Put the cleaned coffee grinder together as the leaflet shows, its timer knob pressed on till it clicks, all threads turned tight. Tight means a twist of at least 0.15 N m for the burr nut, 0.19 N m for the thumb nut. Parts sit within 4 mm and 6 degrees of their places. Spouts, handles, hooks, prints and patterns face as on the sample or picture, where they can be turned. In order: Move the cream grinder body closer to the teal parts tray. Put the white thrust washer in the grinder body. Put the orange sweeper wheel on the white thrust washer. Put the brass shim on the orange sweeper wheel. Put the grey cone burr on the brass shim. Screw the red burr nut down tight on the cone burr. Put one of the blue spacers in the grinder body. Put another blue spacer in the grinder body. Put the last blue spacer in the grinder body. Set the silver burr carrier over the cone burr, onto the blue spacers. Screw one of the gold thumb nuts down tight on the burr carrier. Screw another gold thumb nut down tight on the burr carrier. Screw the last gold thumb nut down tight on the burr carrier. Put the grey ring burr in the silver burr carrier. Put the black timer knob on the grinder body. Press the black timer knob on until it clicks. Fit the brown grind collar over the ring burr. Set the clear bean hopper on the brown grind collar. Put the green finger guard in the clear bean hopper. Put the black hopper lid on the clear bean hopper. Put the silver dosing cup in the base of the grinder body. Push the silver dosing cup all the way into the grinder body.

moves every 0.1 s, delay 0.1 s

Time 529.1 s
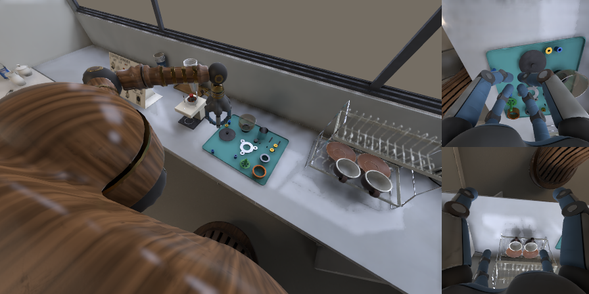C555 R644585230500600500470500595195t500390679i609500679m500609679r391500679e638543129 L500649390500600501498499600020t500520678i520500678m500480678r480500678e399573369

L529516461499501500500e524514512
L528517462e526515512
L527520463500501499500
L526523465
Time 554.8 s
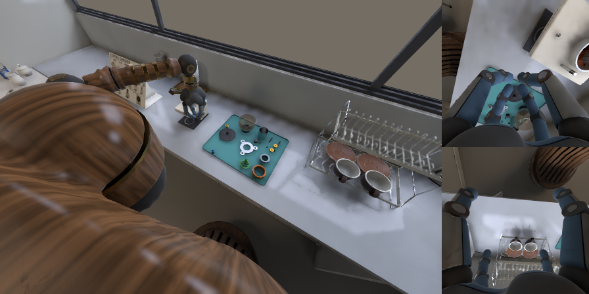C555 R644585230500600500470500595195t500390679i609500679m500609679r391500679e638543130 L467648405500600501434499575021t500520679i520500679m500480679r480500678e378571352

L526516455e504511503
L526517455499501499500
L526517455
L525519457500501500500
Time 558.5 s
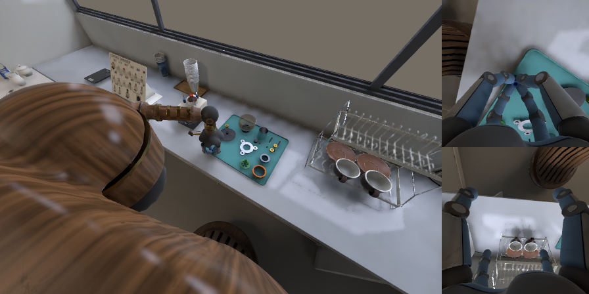C555 R644585230500600500470500595195t500390679i609500679m500609679r391500679e638543130 L487681371500600500435499576011t500515679i515500678m500484679r484501678e386593354

L499487499
L499487499
L499489499
hold
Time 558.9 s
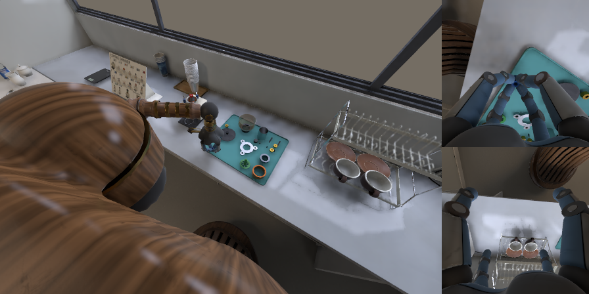C555 R644585230500600500470500595195t500390679i609500679m500609679r391500679e638543130 L487675371500600501435499576011t500515679i515500678m500484679r484501678e385590355

hold
Li488501493m501515491r513499492
hold
hold
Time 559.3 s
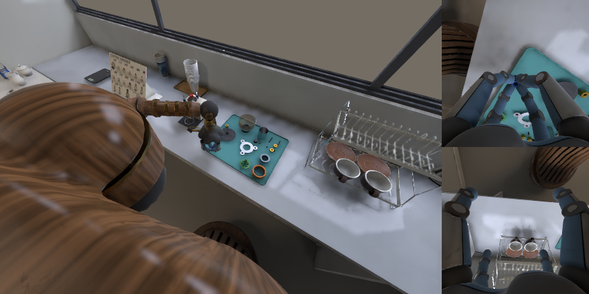C555 R644585230500600500470500595195t500390679i609500679m500609679r391500679e638543130 L487675371500600500435499576011t500515679i515500678m500484679r484501678e385590355

L498493503
L497486507
L493479516500497500500
L488475525499493500500
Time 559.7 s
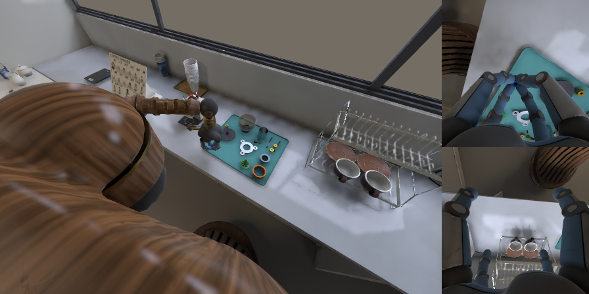C555 R644585230500600500470500595195t500390679i609500679m500609679r391500679e638543130 L486671373500600500434499576011t500515679i515500678m500484678r484500678e384587355

L485472533499491500500m501514492
L484471537500490500500
L483471539500489500500
L482472539500489500500e498482502
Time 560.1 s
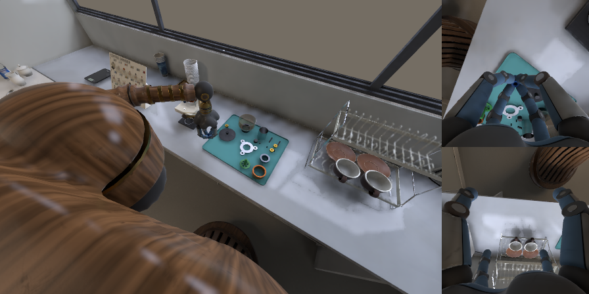C555 R644585230500600500470500595195t500390679i609500679m500609679r391500679e638543129 L480658389500600500424500565011t500515679i515500678m500484678r484500678e382579355

L483473539501490500500e499481503
L483473540501490500500
L483473540500489500500
L483473540501489500500
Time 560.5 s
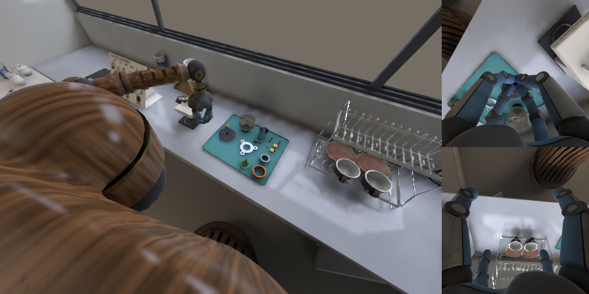C555 R644585230500600500470500595195t500390679i609500679m500609679r391500679e638543129 L472646407500600499415501552011t500515679i515500678m500484678r484500678e382572356

L483474539501490500500
L483475539501490500500e509484509
L482477541501489501500e510482510
L482481541501490501500e511487510
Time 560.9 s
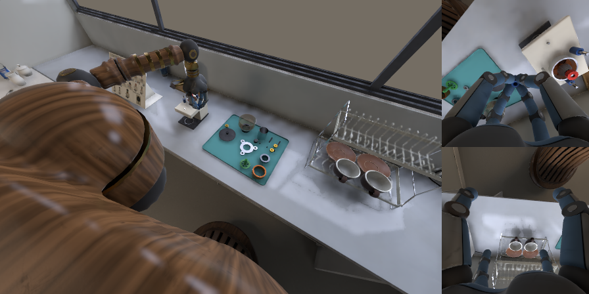C555 R644586230500600500470500595195t500390679i609500679m500609679r391500679e638544129 L465635425500600499407501537011t500515679i515500678m500484678r484500678e385566359

L485491534501494500500e512497510
L489501526501497500500e510499508
L493509514
L497508504
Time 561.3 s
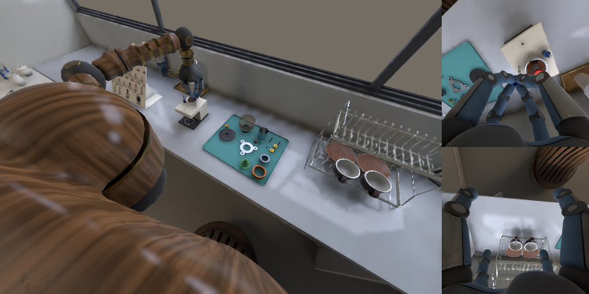C555 R644585229500600500470500595195t500390679i609500679m500609679r391500679e638543129 L459633439500600499404501529011t500515679i515500678m500484678r484500678e389565362

L500504499
hold
hold
hold
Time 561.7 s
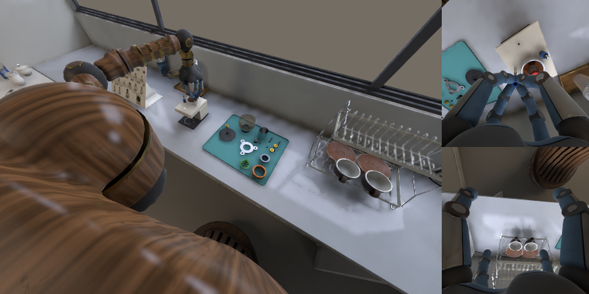C555 R644585229500600500470500595195t500390679i609500679m500609679r391500679e638543129 L459634440500600500404500529011t500515679i515500678m500484678r484500678e389565362

hold
L499501498i487502493m502514492r513498493
L499503497
L499504498
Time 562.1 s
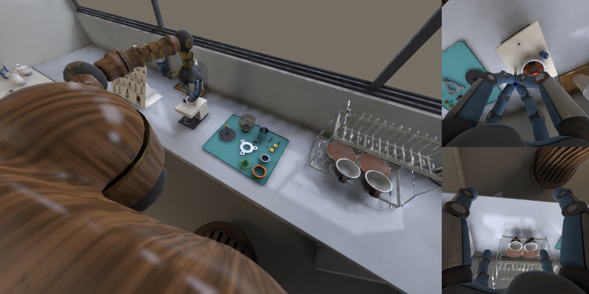C555 R644585229500600500470500595195t500390679i609500679m500609679r391500679e638543129 L459635439500600500404500529011t500515679i516501678m501484678r484500678e388566362

L499504499
L499504499
L500504499
L500504499
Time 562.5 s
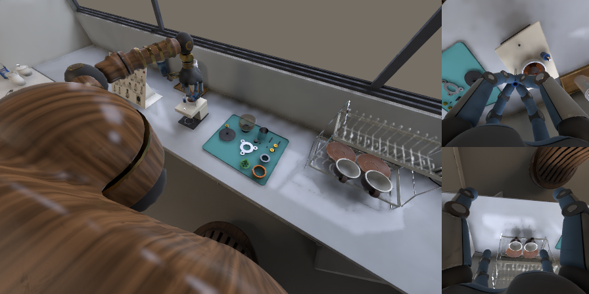C555 R644585229500600500470500595195t500390679i609500679m500609679r391500679e638543129 L459638439500600500404500529011t500515679i516501678m501484678r484500678e388567362

L500504499m501514492r512500493
L500504498
L500504498
L499504499
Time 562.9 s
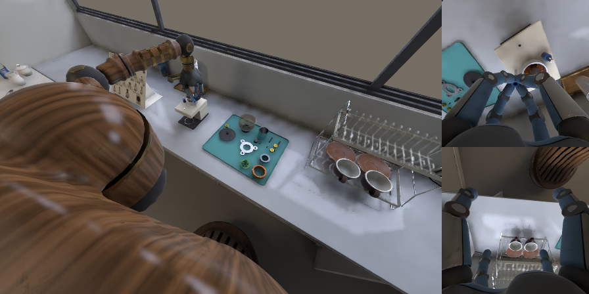C555 R644585229500600500470500595195t500390679i609500679m500609679r391500679e638543129 L459640439500600500404500529011t500515679i516501678m501484678r484500678e388568362

L499505499
L500505499
L500504499
L500504499
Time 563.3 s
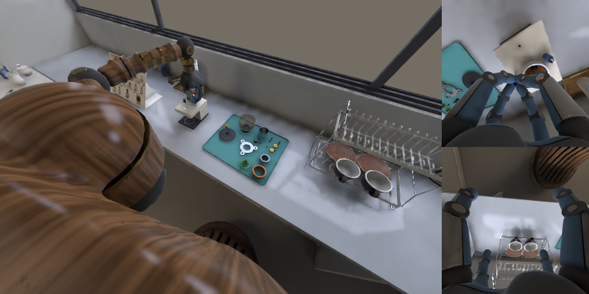C555 R644585229500600500470500595195t500390679i609500679m500609679r391500679e638543129 L459642439500600500404500529011t500515679i516501678m501484678r484500678e389570362

L499504499
L499504498
L500504498i487500492m500514492
L500504499
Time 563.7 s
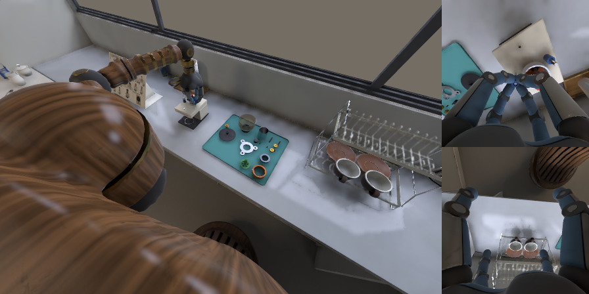C555 R644585229500600500470500595195t500390679i609500679m500609679r391500679e638543129 L459644439500600500404500529011t500515679i516501678m500484678r484500678e389571361

L500504499
L500504499
L500504499
L500504499e502498502
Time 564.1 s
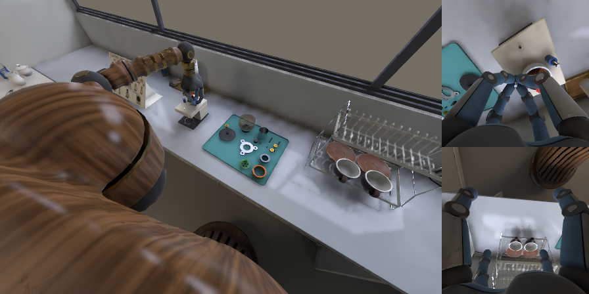C555 R644585229500600500470500595195t500390679i609500679m500609679r391500679e638543129 L459647439500600500404500529011t500515679i515500678m500484678r484500678e389573362

L500503499e502498502
L500501498
L499500498
hold
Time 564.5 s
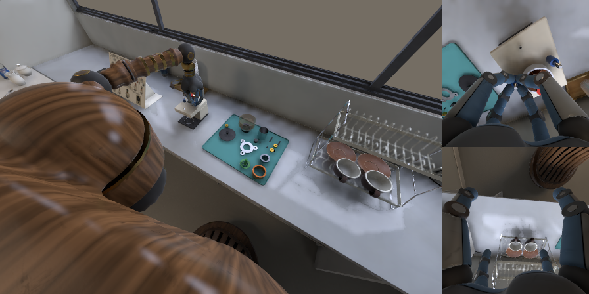C555 R644585229500600500470500595195t500390679i609500679m500609679r391500679e638543129 L459648439500600500404500529011t500515679i515500678m500484678r484500678e389572361

hold
L500499499t500492495i490501495m501510494r509500495
Lt500497498i497500498m500504498r503500498
Lt500501500i501500500m500499500r499500500
Lt500501500i501500500m500499500r499500500
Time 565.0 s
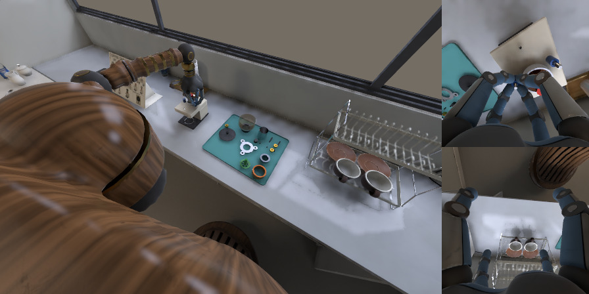C555 R644585229500600500470500595195t500390679i609500679m500609679r391500679e638543129 L459648439500600500404500529014t500516679i517500678m500483679r483500678e389572362

Lt500502500i502500500m500499500r499500500
Lm500499500r499500500
L500498499
L500494499i500500499
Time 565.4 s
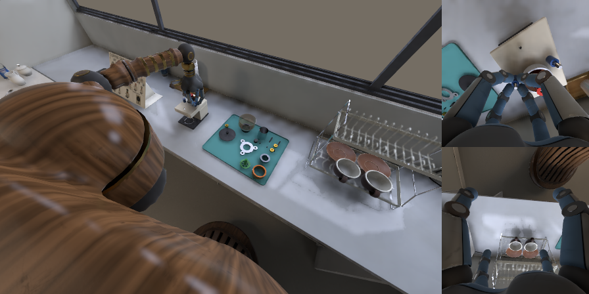C555 R644585229500600500470500595195t500390679i609500679m500609679r391500679e638543129 L459648439500600500404500529017t500518679i518500678m500482679r482500678e389572362

L500488499t500503500i502500500m500497500r497500500
L500480498t500509500i508500501m500491500r491500500
L503473496t500514500i514500501m500486500r486500501
L513472488500501500500t500516500i518500501m500483500r483500501
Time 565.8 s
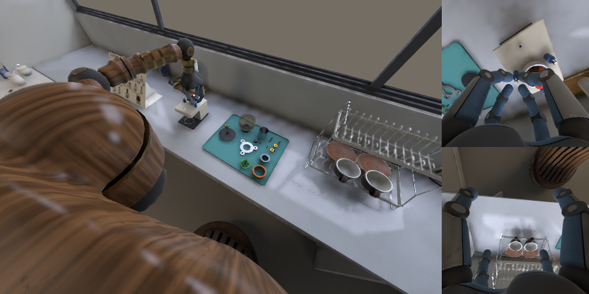C555 R644585229500600500470500595195t500390679i609500679m500609679r391500679e638543129 L459640439500600500404500529033t500527679i525500678m500474679r474500678e389568362

L526478479500503500500t500517500i519500500m500482500r482500500e505486505
L535493472500504500500t500517500i519500500m500481500r481500500
L538507469499504500500t500517500i518500500m500481500r481500500
L540514468499505500500t500517500i518500500m500482500r481500500
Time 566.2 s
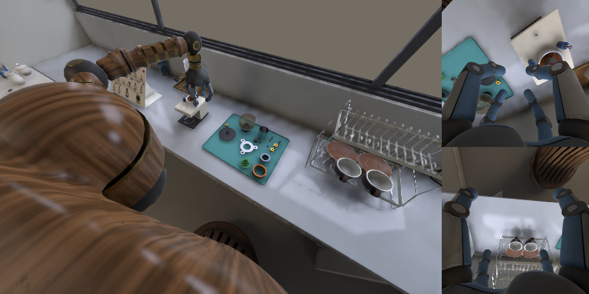C555 R644584230500600500470500595195t500390679i609500679m500609679r391500679e638542130 L474635428500600500406500534078t500549679i548500678m500452679r451500679e391566364

L539516469500505500500t500515500i517500500m500484500r484500500e514509509
L539515468500505500500e516506510
L538515468499505499500e519510511
L539516468499505499500e522514512
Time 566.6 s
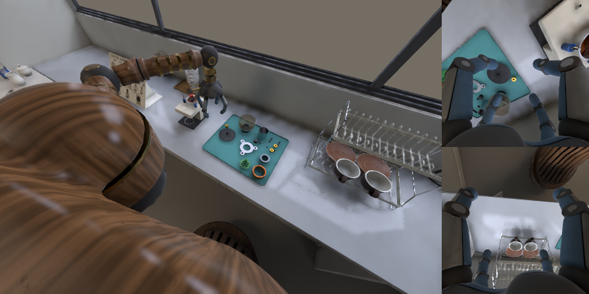C555 R644586229500600500470500595195t500390679i609500679m500609679r391500679e638543129 L491644414500600500409500541108t500564679i564500678m500437679r436500679e398571368

L539516468500505500500e522512512
L539515468500505500500e526512513
L539514469500505499500e528510513
L539515469500505499500
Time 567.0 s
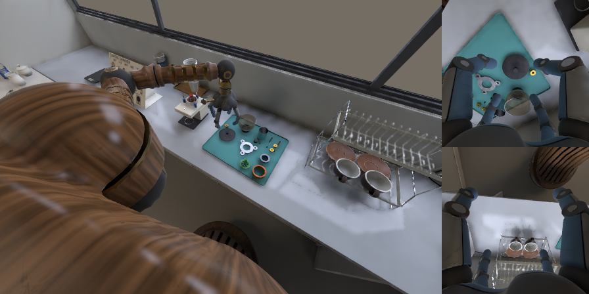C555 R644585229500600500470500595195t500390679i609500679m500609679r391500679e637543129 L509651400499600501412499548109t500564679i565500678m500436679r436500679e408576373

L538515468499505499500
L538516469499505500500
L538516469500505500500e536511511
L537519469500505499500e536512509
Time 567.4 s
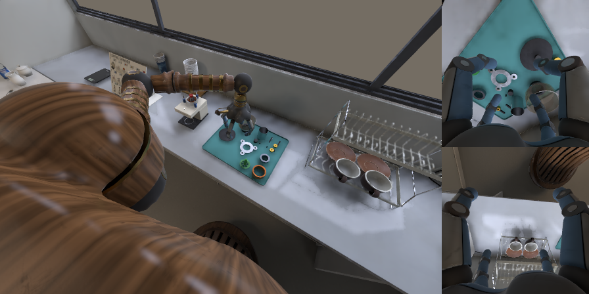C555 R643585229500600500470500595195t500390679i609500679m500609679r391500679e637543129 L526658386499600500416499555109t500564679i565500678m500436679r436500679e423581378

L534522472500504499500e533516506
L524526480e527517503
L513527489500501499500
L504521495
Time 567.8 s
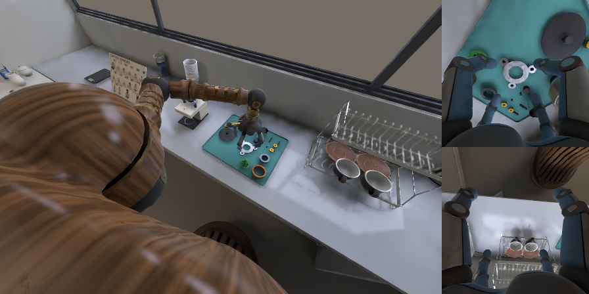C555 R643586229500600500470500595195t500390679i609500679m500609679r391500679e637543129 L538670377499600500419499558109t500564679i565500678m500436679r436500679e434588380

L500511498
L498504500
hold
hold
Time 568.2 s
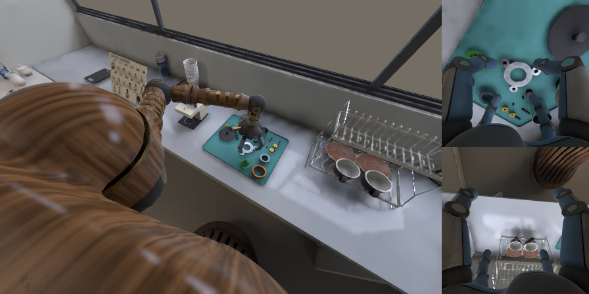C555 R643585229500600500470500595195t500390679i609500679m500609679r391500679e637543129 L538673377500600500419500558109t500564679i565500678m500436679r436500679e435590380

hold
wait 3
L498500500
hold
hold
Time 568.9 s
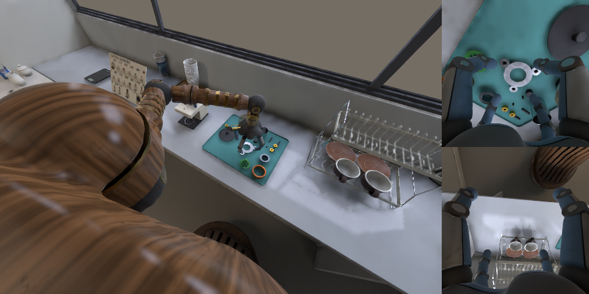C555 R643585229500600500470500595195t500390679i609500679m500609679r391500679e637543129 L538673377500600500419500558109t500564679i565500678m500436679r436500679e434590380

hold
L499504499
L499510499
L499516500
L499519500
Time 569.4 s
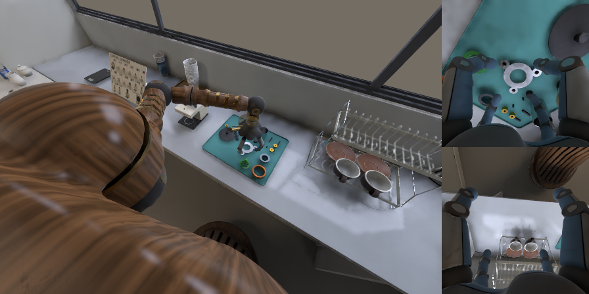C555 R643585229500600500470500595195t500390679i609500679m500609679r391500679e637543129 L538676377500600500419500558109t500564679i565500678m500436679r436500679e435593379

L498516500
L498511499
L499507499
L499505500
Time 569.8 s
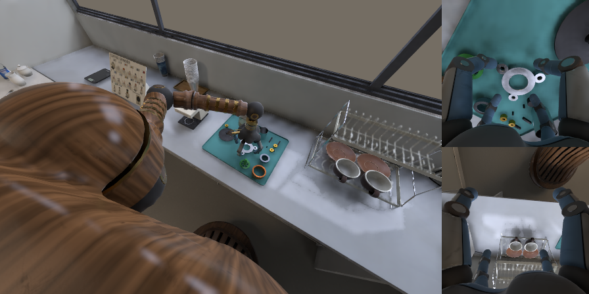C555 R643585229500600500470500595195t500390679i609500679m500609679r391500679e637543129 L538683377500600500419500558109t500564679i565500678m500436679r436500679e435596378

L499503500
hold
hold
Lt500497500i498500500m500503500r503500500
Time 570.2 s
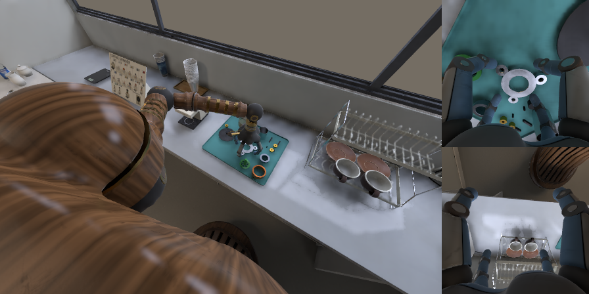C555 R643585229500600500470500595195t500390679i609500679m500609679r391500679e637543129 L538684377500600500419500558109t500564679i565500678m500436679r436500679e435597378

Lt500495500i495500500m500505500r505500500
Lt500495500
Lt500495500i496500500m500505500r505500500
Lt500495500i496500500m500505500r505500500
Lt500495500i496500500m500505500r500499500
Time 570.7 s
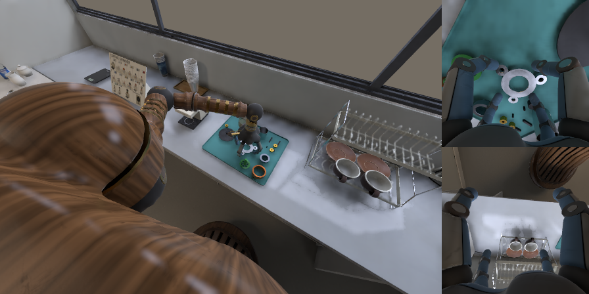C555 R643585229500600500470500595195t500390679i609500679m500609679r391500679e637543129 L538684377500600500419500558097t500558679i560500678m500442679r440500679e435597378

Lt500495500i501500500m500505500
Lt500495500m500505500r499500500
Lt500495500m500504500
Lt500495500m500504500
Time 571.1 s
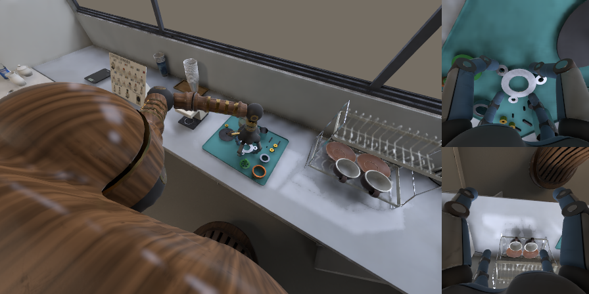C555 R643585229500600500470500595195t500390679i609500679m500609679r391500679e637543129 L538684377500600500419500558084t500551679i561500679m500448679r440500679e435597378

Lt500495500m500504500
Lt500495500m500504500
Lt500495500m500504500
Lt500501500m500504500
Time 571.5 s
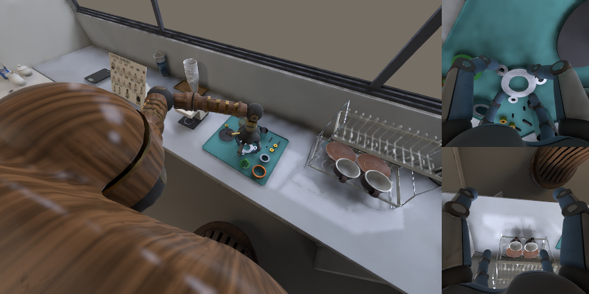C555 R643585229500600500470500595195t500390679i609500679m500609679r391500679e637543129 L538684377500600500419500558073t500545679i561500679m500452679r440500679e435597378

Lt500501500m500504500
Lt500495499i495500500m500504499r505500500
Lt500493498i492500499m500507498r509500499
hold
Lt500494498i493500499m500507498r507500498
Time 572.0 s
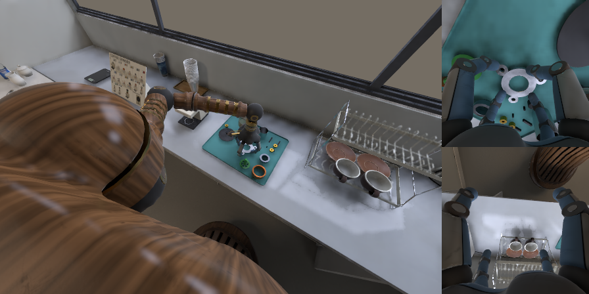C555 R643585229500600500470500595195t500390679i609500679m500609679r391500679e637543129 L538684377500600500419500558066t500542678i557500678m500456678r443500679e435596378

Lt500496499i494500499m500506498r507500498
Lt500496499i493500499m500507498r507500499
Lt500495499i492500499m500509498r508500499
L498501500i491500498m500510497r509500498
L498499500t500494498i490500498m500511496r511500498
L498495500t500493497i488500497m500512495r512500497
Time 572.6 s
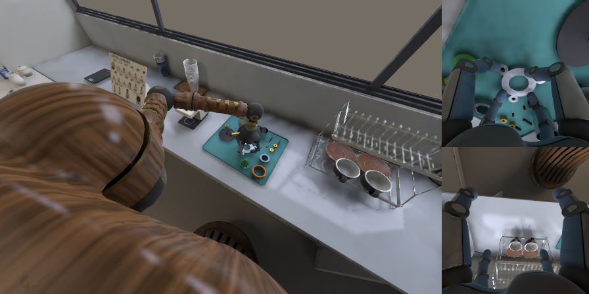C555 R643585229500600500470500595195t500390679i609500679m500609679r391500679e637543129 L538683377500600500419500558062t500539678i555500678m500457678r445500678e435596378

L498490500e502492503
L499486500
L499485499m500512496
L499487499
